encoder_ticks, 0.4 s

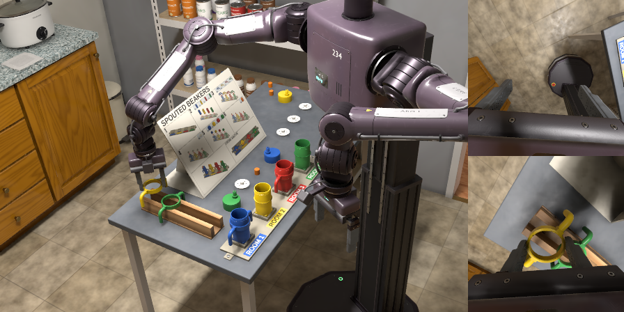R joints 87 36 -124 59 -56 15 -135, 574 -345 98, 0 0 -100, -96 29 0, 61. L joints 143 76 -141 133 -83 9 142, 342 311 299, 0 0 -100, 0 -100 0, 110. Torso joints 894. Base. Camera 915 1060 1183, -34 -74 -58, -88 46 -8
3033,2458,634,2718,1408,2222,517,61,3680,2907,438,3561,1107,2151,3669,110,894,0,0,2048

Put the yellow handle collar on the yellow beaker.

3189,2520,653,2833,1272,2234,517,55,3679,2906,438,3560,1108,2151,3669,110,894,0,0,2048
